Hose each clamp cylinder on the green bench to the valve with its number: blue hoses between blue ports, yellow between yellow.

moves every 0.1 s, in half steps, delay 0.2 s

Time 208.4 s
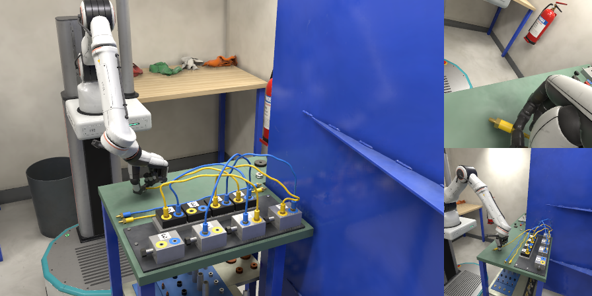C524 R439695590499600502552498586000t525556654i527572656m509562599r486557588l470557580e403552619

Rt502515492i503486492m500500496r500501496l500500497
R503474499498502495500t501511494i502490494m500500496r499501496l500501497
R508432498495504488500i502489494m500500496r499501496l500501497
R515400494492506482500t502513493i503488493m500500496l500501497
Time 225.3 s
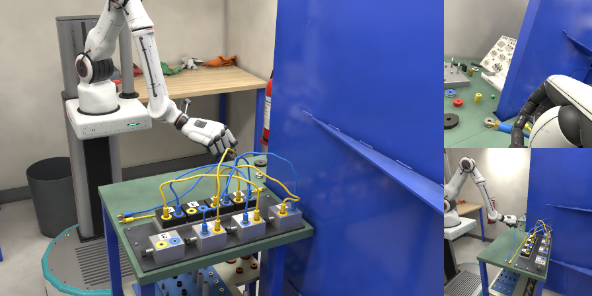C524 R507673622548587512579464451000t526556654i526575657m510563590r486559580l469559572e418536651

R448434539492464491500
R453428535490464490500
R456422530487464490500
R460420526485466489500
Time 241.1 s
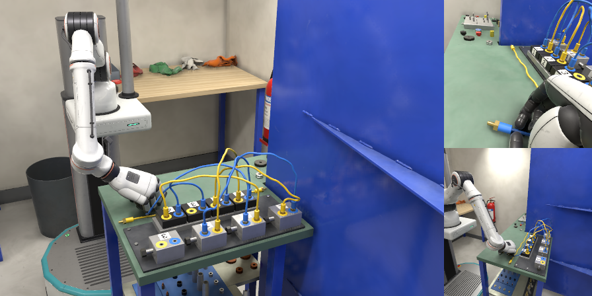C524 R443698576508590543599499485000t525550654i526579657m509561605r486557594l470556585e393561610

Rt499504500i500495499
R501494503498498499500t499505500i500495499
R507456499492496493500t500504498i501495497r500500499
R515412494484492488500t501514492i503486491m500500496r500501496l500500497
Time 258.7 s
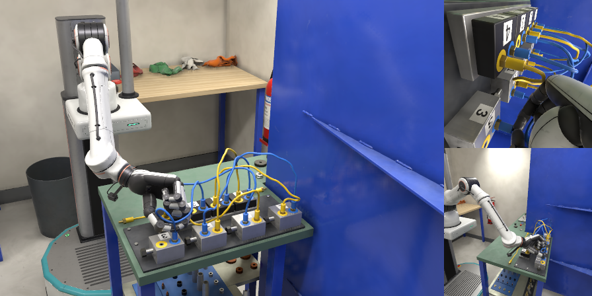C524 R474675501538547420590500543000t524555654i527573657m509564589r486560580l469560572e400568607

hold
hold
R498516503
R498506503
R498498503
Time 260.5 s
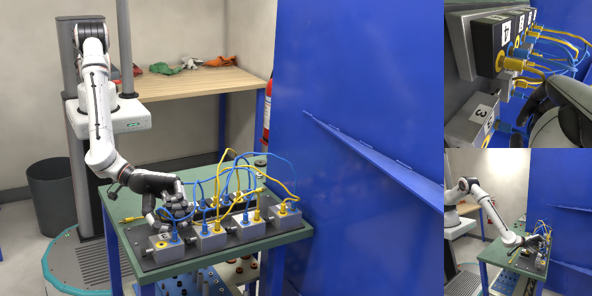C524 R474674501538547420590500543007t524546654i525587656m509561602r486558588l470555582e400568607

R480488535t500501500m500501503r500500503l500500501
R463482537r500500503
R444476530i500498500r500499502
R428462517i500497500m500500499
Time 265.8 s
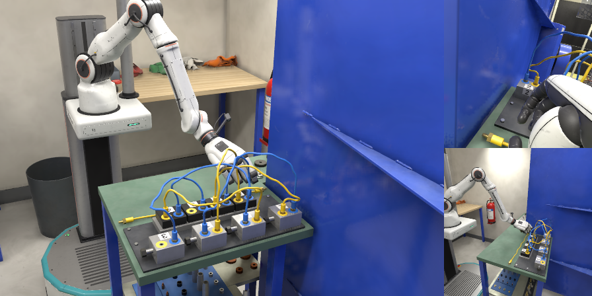C524 R528687592548587498542474413013t524543654i524591657m509562606r486557594l470555585e436552647

R517544507490504517500
R517550510492504514500t500504500i501495500
R508538507t500503500i500495500
R499524502i500495500
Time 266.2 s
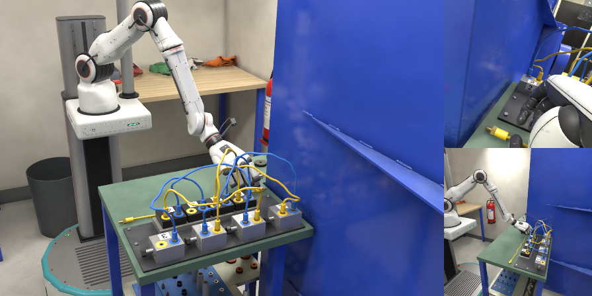C524 R530694592541591493543474413007t524546655i525587657m509562606r486557594l470555585e439555648

R499514502t500502500i500495500
R497512501t500503500i501494500
R499512502t500504500i501494499
R500512500t499504500i500494499
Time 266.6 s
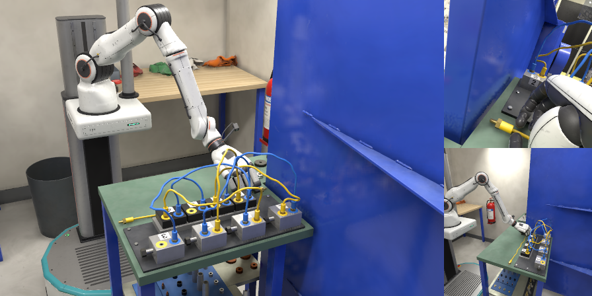C524 R531697593540591493543475413002t525549654i526582657m509562606r486557594l470555585e443559648

Rt499505500i500495500
Rt499504500
Rt499505500i501495499
Rt499500500i501498499
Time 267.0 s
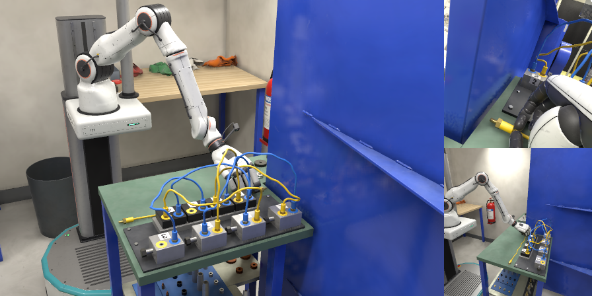C524 R531698593540592494543475413000t526552655i526576657m509562605r486557594l470555585e443559648

Rt499504498i501495498m500500498r500500499l501500499
Rt499504498m500500497r500501498l501501498
Rt499505498i500496498m500500496r500501497l500501497
Rt499506498i500495498m500500497r500501497
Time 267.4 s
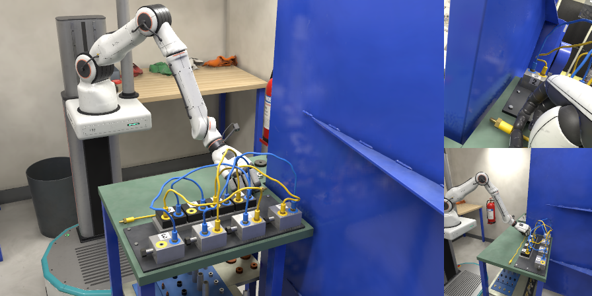C524 R531698593540591493542475413000t526554655i527573657m509562604r486557593l470555584e443559648

Ri501495497m500500497r500500497l500500498
R491486508497490498500t500507497i501494497l501500498
R485448523492476498500t500508496i501493496m500500498r500500498
R471422539489466496500t500509496
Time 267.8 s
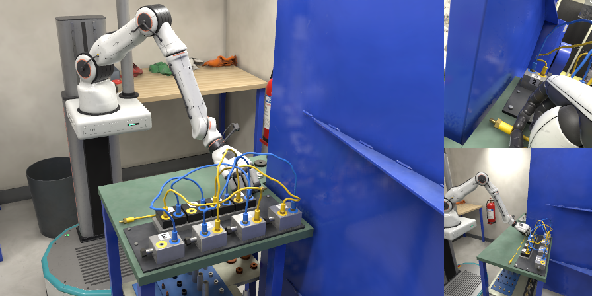C524 R531698593540591493543475413000t525554655i527573657m509562600r486558589l470556581e443559648

R454426550489462499500i502492495l500500499
R441446556491460500500t500510496i502491495m500500499r499501499
R434456559494460499500t500510495
R432462560495462497500t500511495i501490494m500500498r500501499l500500499
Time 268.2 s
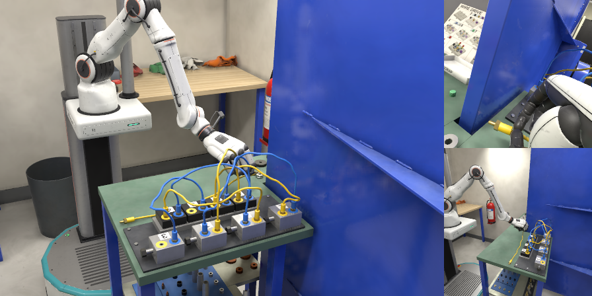C524 R524684602542591496562468428000t525554655i527573657m509562599r486558588l470556580e434548650

R430462559495462497500t500512494i502489493r500500499
R430460559496460495500l501501499
R431458557495460493500t501513493i503488492m500500499r500500499
R433454554495460493500i501487492r500501499l501501499
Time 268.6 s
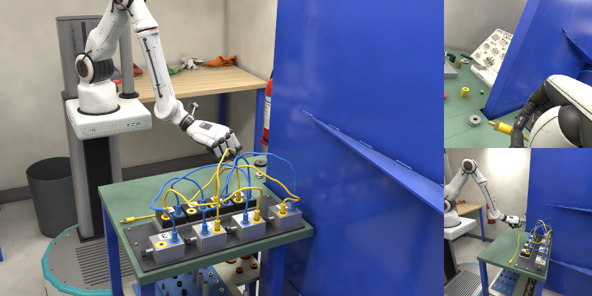C524 R510676615544590502578463450000t526554655i527573657m509562597r486558587l469556579e422538651

R434448552495460493500t499514493m500500499
R437440547496462491500t497515492m500500499r500501499l500500499
R441434543494462490500i498487491r500500499
R449426538492462489500t498516491i498486491m500500499r500500498
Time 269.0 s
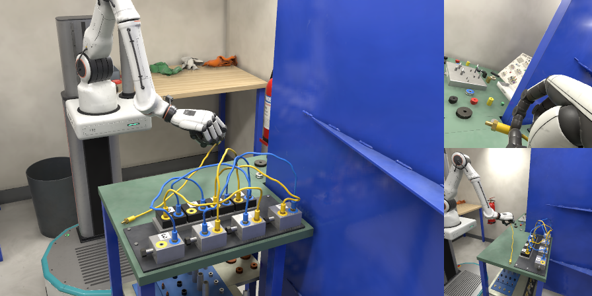C524 R497665626548587509586455476000t529554656i532572657m509562596r486559586l470558578e409531653

R454420534490464490500t499517491i500485490l501500499
R456414528487464490500i504484490m500500499
R458408525484466491500t502518490i504483489
R462400518481470489500t502519490m500501499r499501499
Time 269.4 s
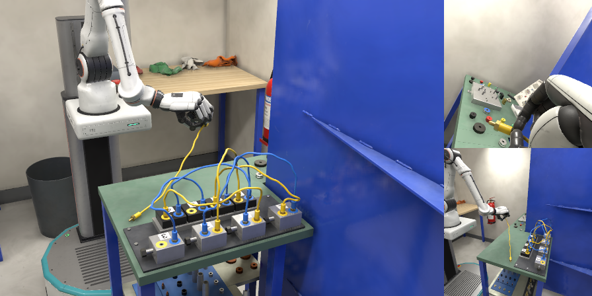C524 R487649634552584514585447502000t525555656i527573657m509562595r486559584l470557577e396525660

R464396512477476487500t502519489i504482488l500501499
R467396497473482487500t502520489m500500499
R470400483469490485500i504481487m500500499r500500499
R476418457468498487500t502521488
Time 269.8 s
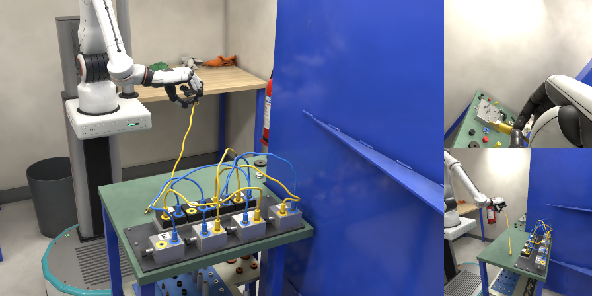C524 R480627637557581510577442527000t525555656i527573657m509563594r486559583l469558576e383520676

R483446428469506490500i504480486m500500499r500501499l501500499
R492480408470510492500t502522487m500500499r500501499
R497508400471512495500i504479485
R500528399473512499500t502523487m500500499r500500499l500500499
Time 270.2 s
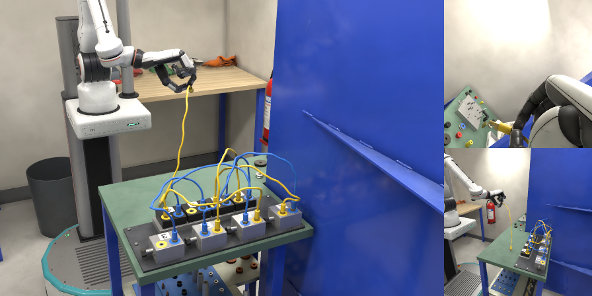C524 R476612624564576491572444540000t526555656i527573657m509563593r486560583l469558575e376520688

R501540400472512500500t502524486i504478484m500500499
R504546403472512500500r500501499
R506550404471514502500t503525485i505477483m500501499
R504552408470514504500m500501499r499501499
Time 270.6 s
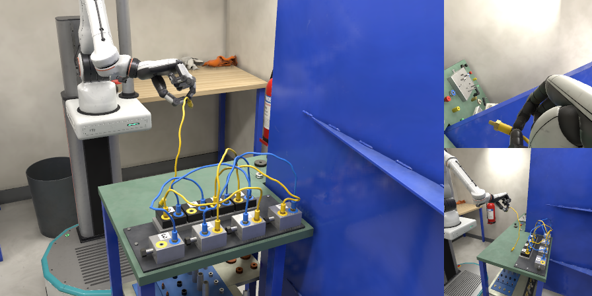C524 R477618602564571471575451545000t526555656i527573657m510563592r486560582l469558574e381520677

R503556410469512506500t502526484i505476482m500500499r499500499l500501499
R503556410469512506500t503526484m500500499
R504558411471512507500t503527483i506475481r500500499
R504558411472512509500m500500499r500501499l501500499
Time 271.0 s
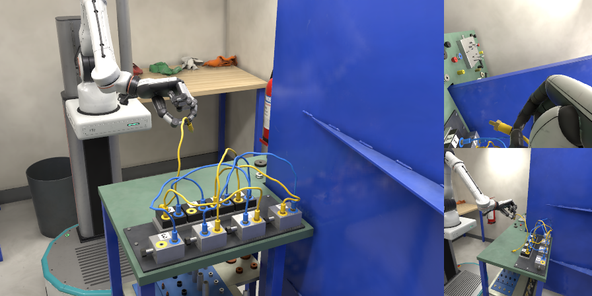C524 R478630581559565452580463548000t525555656i527573657m510564591r485561581l469559573e387523661

R505560413471512511500
R506562416471512511500
R507566419473512512500r500500499
R508572424476510514500
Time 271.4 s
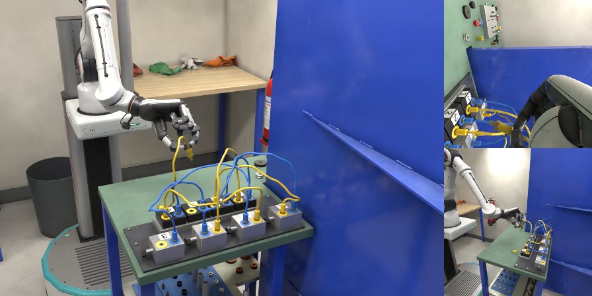C524 R479643560550557435585479547000t525555656i527573657m510564590r486561580l469559572e393529646

R513578432479508513500
R513570448482506511500
R511558467489504508500
R511542481493504505500
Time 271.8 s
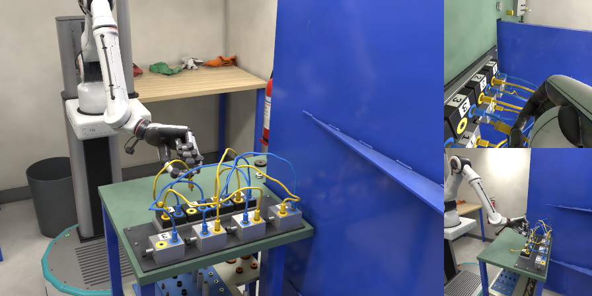C524 R481659544541550423589494544000t526555656i527573657m510564590r486561579l469559572e400539633

R510534487
R507522492
R501510498499500502500t502523486i505479485m500501498r500501499
R499500502t502519489i504482488r500501498l500501499
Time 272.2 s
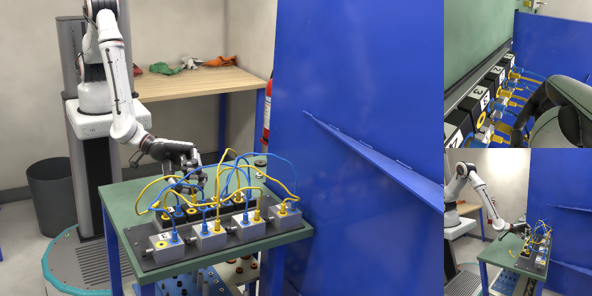C524 R483668539538547421590499543000t526555656i527573657m510564590r486561579l469559572e405547626

Rt502520488i504481487r500501499
Rt502523486i505478485
Rt503526484i506476482m500500501l501499501
Rt503527483i506475481
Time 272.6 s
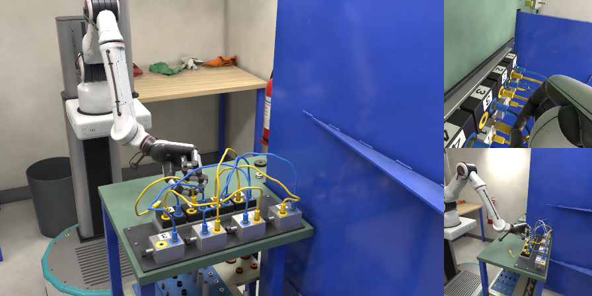C524 R483669539538547420590500543000t526555656i527573657m510565588r486562578l468560571e406547625

hold
Rr499500500
R496500503
R493500505
R487502507t502525485i505477483
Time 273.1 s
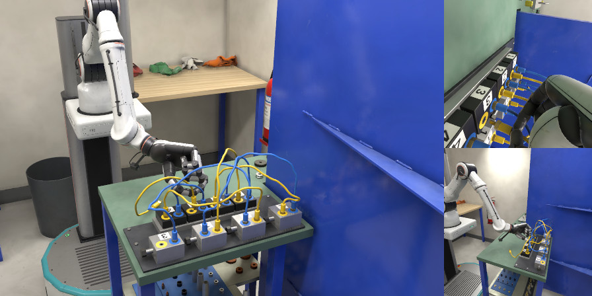C524 R483669539538547420590500543000t526555656i527573657m510564589r486562579l469559572e406547625

R487506507t503527483i506475481
R490506506t503526484i506476482
R495502502t502522487i505479486m500500499r500500499l500501499
Rt501518490i504483489m500501497r500501498l500501498
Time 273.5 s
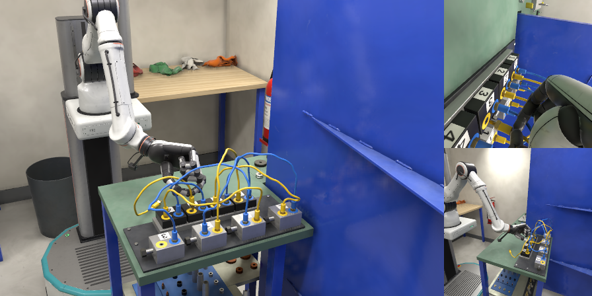C524 R482670540538547420590500543000t526555656i527573657m510564589r485562579l469559572e405547625

Rt501514493i503487492m500501498
Rm499500500l501500500
Rr500500501
Rm500499502l501499501
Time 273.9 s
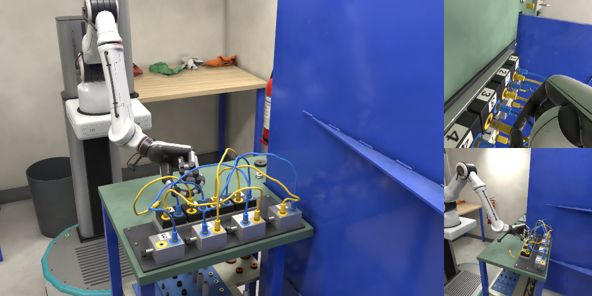C524 R481670540538547420590500543000t525555656i526573658m510565586r486562577l468560570e405547625

Rl501499501
hold
hold
hold
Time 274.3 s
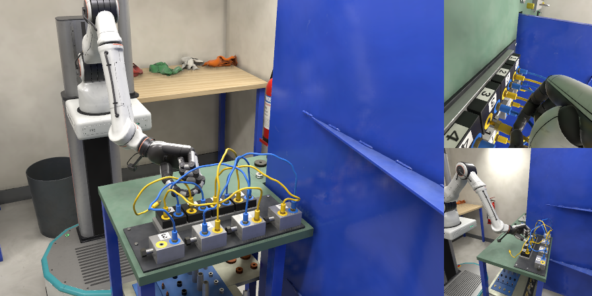C524 R481670540538547420590500543000t525555656i526573658m509564588r486562578l468560571e405547625

hold
R496498503
R495498504
R498502503
R499508502
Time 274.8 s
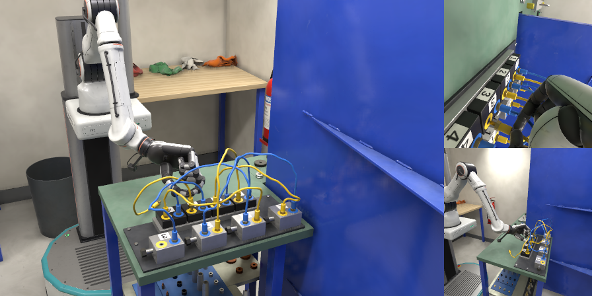C524 R481670540538547420590500543000t526555656i526573658m509564588r486562579l468559572e405547625

R501512503
R503510504
R503510504t501515491i503485490
R503512504t502518490i504483489
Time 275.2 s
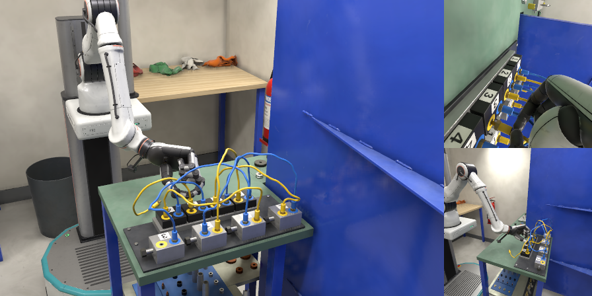C524 R481672540538547420590500543000t525555656i527573658m509564588r486562579l468559572e405548624

Rt502520488i504481487
Rt502523487i504479485
Rt503525485i506477483
Rt503527483i506475481
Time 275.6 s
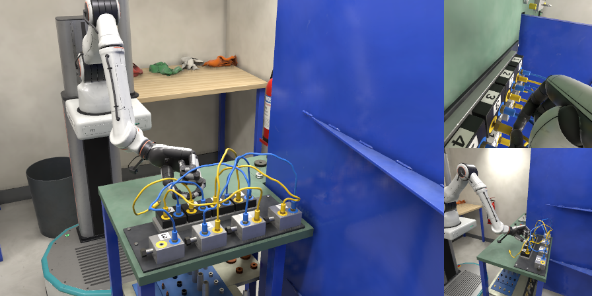C524 R482673541538547420590500543000t525555656i527573658m509564588r486562579l468559572e406549623

hold
R501506503
R500512504
R500518504
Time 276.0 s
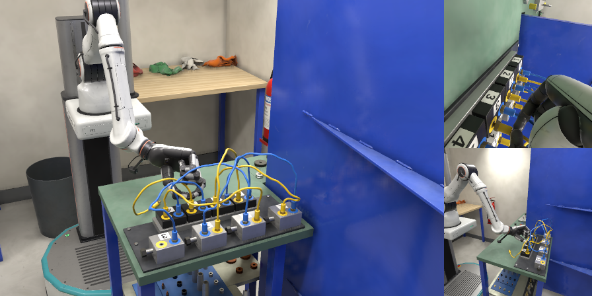C524 R482673541538547420590500543000t525555656i527573657m509564588r486562579l468559572e406549623

R500522504
R500526504
R498528503
R498522503
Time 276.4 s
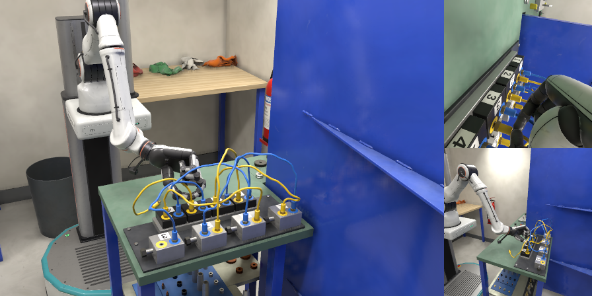C524 R482673541538547420590500543000t525555656i527573657m509564588r486562579l468559572e406550623

hold
hold
R498514503
R498504503
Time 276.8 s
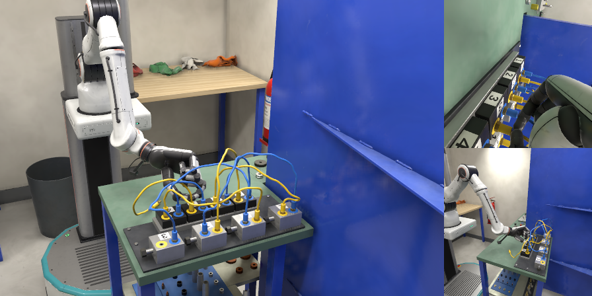C524 R482674541538546420590500543000t525555656i527573657m509564588r486562579l468559572e407551622

R498498503
R498494503
R499492502
Rt502523486i505478485
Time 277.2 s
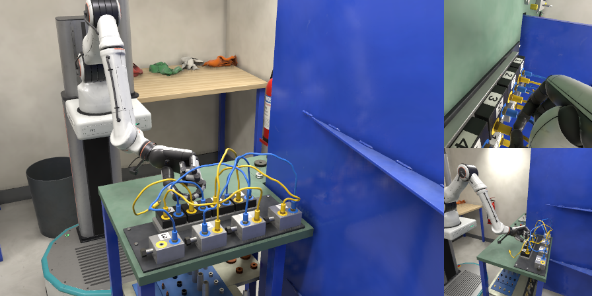C524 R482674541537548420590500543000t525555656i527573657m509564588r486562579l468559572e406550623

Rt502522487i505479486
R499494502t502525485i505477483
Rt503526484
R499496502t501517489i503486488m500500503r500499502l501499502
R499498502t500501495i500503495m499498510r500496509l501498505
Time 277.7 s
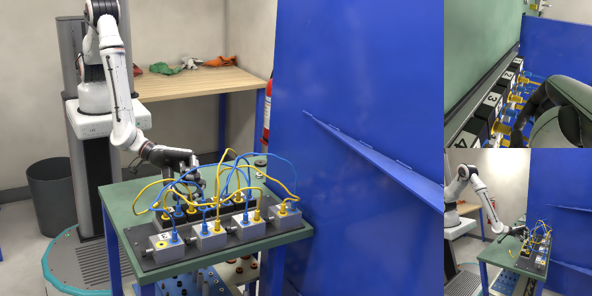C524 R482674541538547420590500543000t526555656i527573658m509564588r486562579l468559572e406550623

Rt498489498i497516498m500496512r500498509l501497511
R498498503t498487500i497517500m500499512r500497511l501498507
R496498507t498487501i497514502m500498506l500499503
R494502510t499495501i499505501m499500503r500498505l501500502
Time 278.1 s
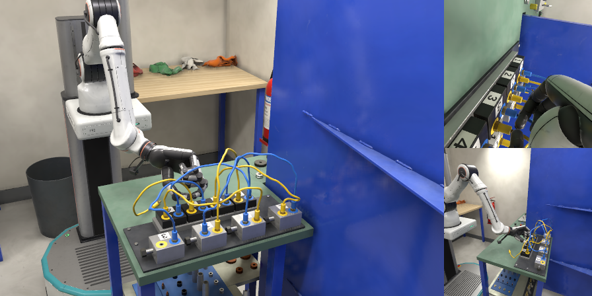C524 R482674541538547420590500543000t525550653i526582655m509561599r486559587l469556580e406550623

R487500523t500499500m499501502r500500502
R480500539i500499500l501500502
R476502567t501501500l500500502
R478506588
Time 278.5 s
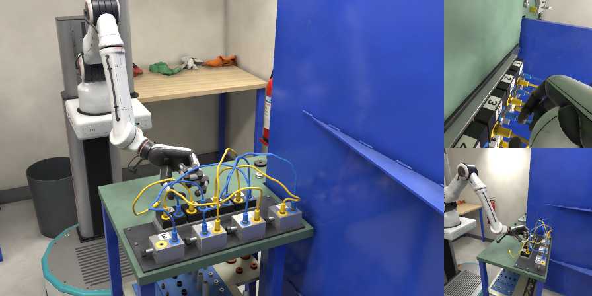C524 R480674545538547420590500543014t524542655i524592657m509561604r486557594l470556583e406549624

R481502602m500500501
R479496598501500498500
R465492558512502495500
R450494511523502492500
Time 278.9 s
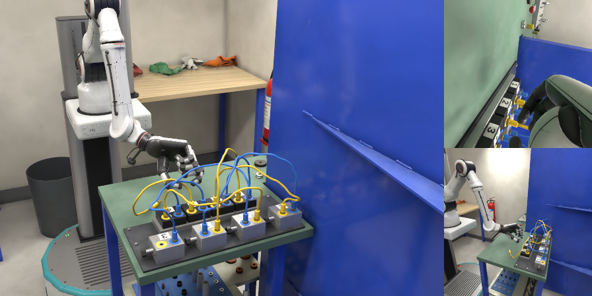C524 R476674564538547420590500543013t525543655i525591657m509562605r486557594l469556584e406544629

R457496487529504489500
R470496488534506489500
R478496490538508489500
R478494490537508491500
